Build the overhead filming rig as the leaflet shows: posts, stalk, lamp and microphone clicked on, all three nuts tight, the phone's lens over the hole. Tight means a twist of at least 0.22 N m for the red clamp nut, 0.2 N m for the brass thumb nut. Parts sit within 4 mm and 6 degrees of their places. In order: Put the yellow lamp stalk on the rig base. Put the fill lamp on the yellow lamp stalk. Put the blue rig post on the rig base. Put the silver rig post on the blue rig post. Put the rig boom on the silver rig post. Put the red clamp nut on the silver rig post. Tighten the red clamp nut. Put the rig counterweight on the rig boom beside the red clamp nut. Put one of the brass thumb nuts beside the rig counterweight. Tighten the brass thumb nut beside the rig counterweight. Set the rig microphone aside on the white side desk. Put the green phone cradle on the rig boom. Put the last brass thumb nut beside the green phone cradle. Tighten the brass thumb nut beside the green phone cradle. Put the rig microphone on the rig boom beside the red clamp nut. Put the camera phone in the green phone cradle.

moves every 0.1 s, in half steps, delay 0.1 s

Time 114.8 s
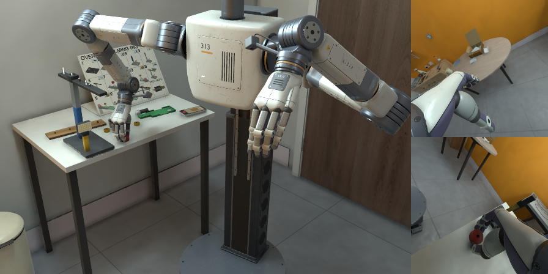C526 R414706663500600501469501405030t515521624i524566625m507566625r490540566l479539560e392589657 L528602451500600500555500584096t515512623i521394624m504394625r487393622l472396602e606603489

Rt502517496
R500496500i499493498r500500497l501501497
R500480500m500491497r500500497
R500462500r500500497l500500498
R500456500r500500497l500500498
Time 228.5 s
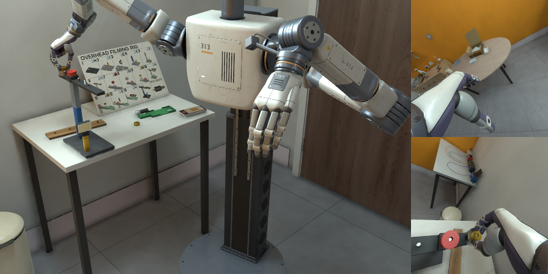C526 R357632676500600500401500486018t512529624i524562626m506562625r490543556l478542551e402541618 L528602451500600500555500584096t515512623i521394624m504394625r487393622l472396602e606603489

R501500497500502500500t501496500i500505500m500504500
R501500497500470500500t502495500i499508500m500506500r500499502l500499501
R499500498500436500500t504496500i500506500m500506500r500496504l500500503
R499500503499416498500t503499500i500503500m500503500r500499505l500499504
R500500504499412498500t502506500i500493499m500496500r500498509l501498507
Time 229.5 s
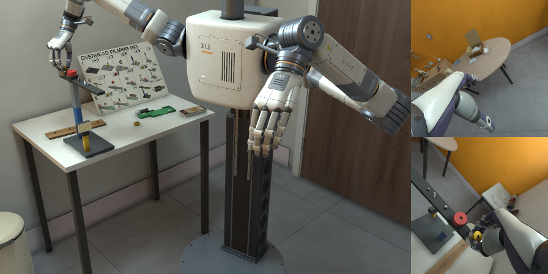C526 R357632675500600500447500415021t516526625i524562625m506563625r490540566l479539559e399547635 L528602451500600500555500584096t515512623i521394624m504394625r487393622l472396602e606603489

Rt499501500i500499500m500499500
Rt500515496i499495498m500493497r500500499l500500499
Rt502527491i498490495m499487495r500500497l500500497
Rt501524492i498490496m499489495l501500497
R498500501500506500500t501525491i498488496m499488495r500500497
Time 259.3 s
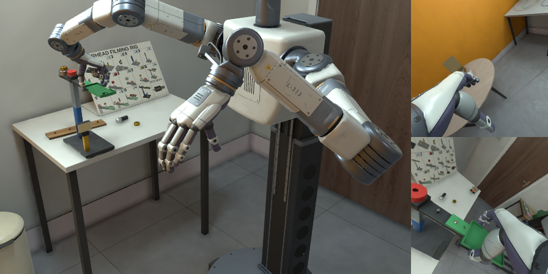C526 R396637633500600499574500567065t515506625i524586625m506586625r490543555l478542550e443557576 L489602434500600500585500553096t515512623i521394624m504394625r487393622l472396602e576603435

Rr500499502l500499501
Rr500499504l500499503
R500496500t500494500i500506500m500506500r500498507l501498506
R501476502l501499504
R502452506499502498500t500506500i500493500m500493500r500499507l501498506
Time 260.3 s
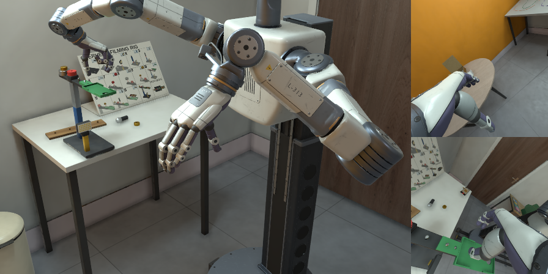C526 R401626643505600497586497552052t515512625i524579626m506579626r490540566l479539559e442552583 L490602434500600500585500553096t515512623i521394624m504394625r487393622l472396602e576603435

R534578579499560496500t500503500m500498500
R532606558501552504500i500498500
R529618543504540511500t500510499i499494499m500495499r500500498l500501499
R529626538505528513500t500502500i500499500m501500500r499500500l500501500
R526624542503520514500i500501500m500501500r499500500
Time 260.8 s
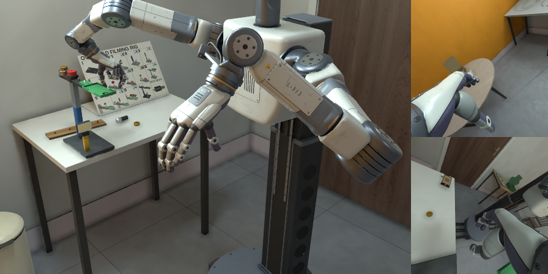C526 R408649660502600495599499510038t515520624i523573625m506574625r490540565l479539559e431563602 L489602434500600500585500553096t515512623i521394624m504394625r487393622l472396602e576603435

R526622552502512512500t500497500r500500501
R523616562502504512500
R521608575505496507500
R522598588505492502500
R523584598506488498500
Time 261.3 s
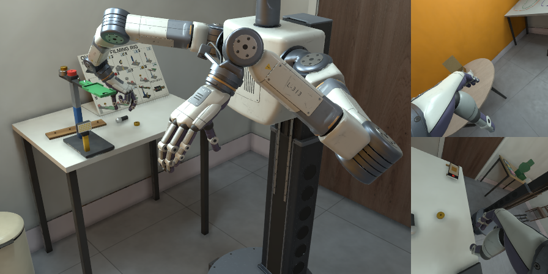C526 R414678675494600497600506505042t515518624i524576625m506576625r490540566l478540559e425580614 L489602434500600500585500553096t515512623i521394624m504394625r487393622l472396602e576603435

R525574604505484496500
R525560597504482494500
R525548585502484493500
R518534560502488493500
R512520538
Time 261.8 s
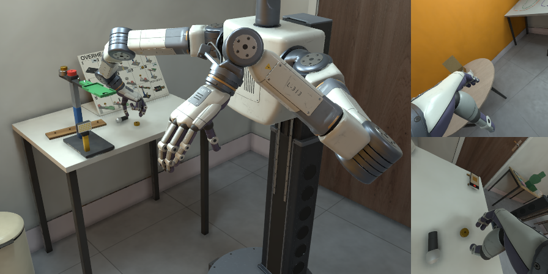C526 R421695699499600499598501518043t515518624i524576625m506576625r490540566l478540559e426599631 L489602434500600500585500553096t515512623i521394624m504394625r487393622l472396602e576603435

R504510518502496499500
R503504509
hold
hold
hold
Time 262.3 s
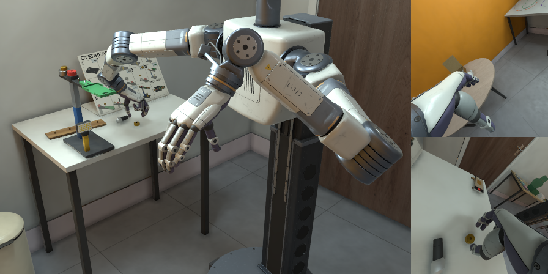C526 R422697703500600500598500520043t515518624i524576625m506576625r490540566l478540559e427603635 L489602434500600500585500553096t515512623i521394624m504394625r487393622l472396602e576603435

hold
R499516498
R499532498e504538500
R500538500e506550500
R498534501e508548497
R498530501498500501500e510540498
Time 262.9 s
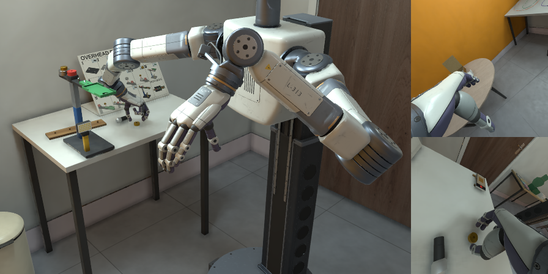C526 R422703703500600500598500520043t515518624i524576625m506576625r490540566l478540559e428609635 L489602434500600500585500553096t515512623i521394624m504394625r487393622l472396602e576603435

R499524498
R500514500
R499506498500500500500
hold
Rt500506500i500495500m500495500
hold
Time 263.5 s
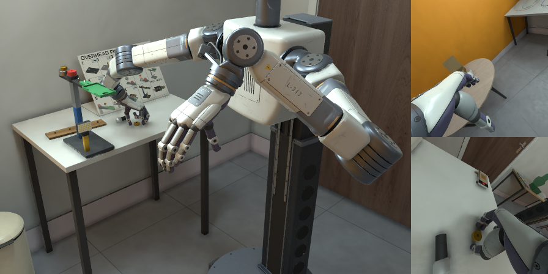C526 R422707702500600500598500520043t515518624i524576625m506576625r490540566l478540559e430615635 L489602434500600500585500553096t515512623i521394624m504394625r487393622l472396602e576603435

Ri500495500m500495500
Rt500505500i500495500m500495500
Ri500495500m500495500
Rt500504500i500495500m500495500
Rt500505500i500494500m500495500
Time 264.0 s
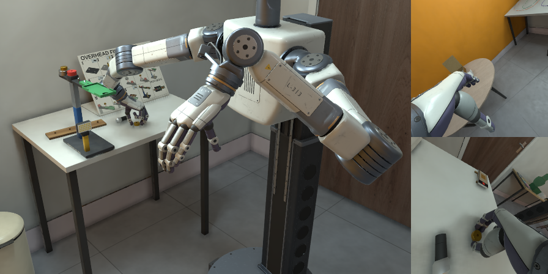C526 R422707702500600500598500520028t515525625i524568626m506568625r490540566l478540559e430615635 L489602434500600500585500553096t515512623i521394624m504394625r487393622l472396602e576603435

Rt500505500i500495500m500495500
Rt500505500i500494500m500495500
Rt500501500i500499500m500495500
Rt500507498i499496499m500498499
Rt501516495i499493497m500495497r500500498l500500498
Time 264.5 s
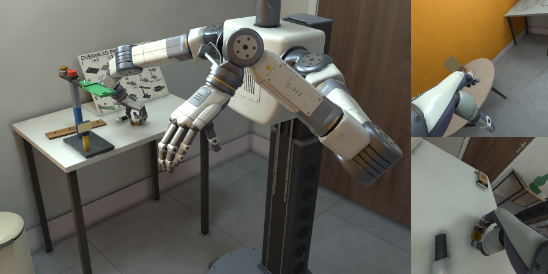C526 R422706702500600500598500520020t515527625i524563626m506562626r490540566l478540559e430615635 L489602434500600500585500553096t515512623i521394624m504394625r487393622l472396602e576603435

Rt502524492i498489496m500492495r500500497
Rt502524492i498488496m500490496l501500497
R501498502i498487496m500490496r500500497
R500480500r500500497l501501498e496494489
R500460500l501501498e491488480
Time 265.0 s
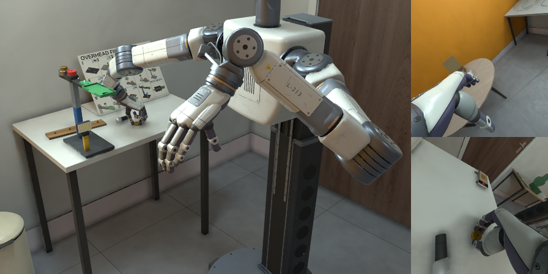C526 R422707702500600500598500520018t515529624i524563626m507562625r490540563l479540557e430615635 L489602434500600500585500553096t515512623i521394624m504394625r487393622l472396602e576603435

R500454500t503523492r500500497l500500498e490482478
R500462500l500500498
R500478500
Rr500501497l500501498
hold
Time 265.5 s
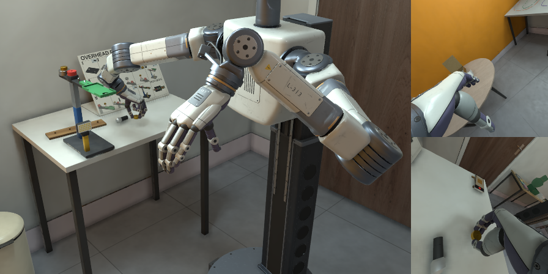C526 R422698702500600500598500520017t515529624i524562626m507562625r490540559l479540554e428611631 L489602434500600500585500553096t515512623i521394624m504394625r487393622l472396602e576603435

hold
Rr500501499l500501499
R496486495
R486464486497496499500
R473436474496492500500r499501499l500500499
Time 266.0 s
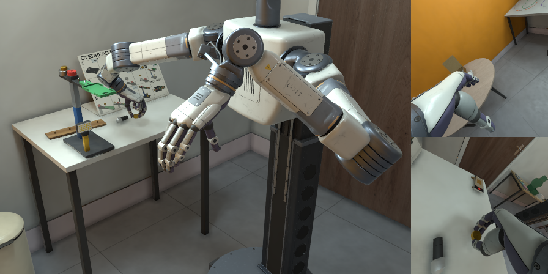C526 R421696702500600500598500520017t515529624i524562626m507562625r490542557l478542551e428610630 L489602434500600500585500553096t515512623i521394624m504394625r487393622l472396602e576603435

R462412461495490498500
R456396450497488497500
R453390441499486496500
R455392436500484496500
R456394433503482497500
